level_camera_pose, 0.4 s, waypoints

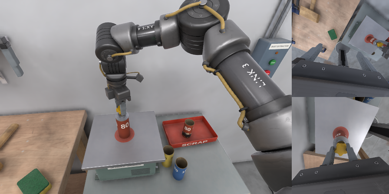R -102 396 436, 0 100 0, 54 0 -84, 35. L -389 172 315, 0 100 0, 93 0 37, 110. Base. Camera 754, 0 61 79, 100 0 0
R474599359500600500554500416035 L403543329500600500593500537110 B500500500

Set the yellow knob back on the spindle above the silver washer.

R475600359500600500465500406026
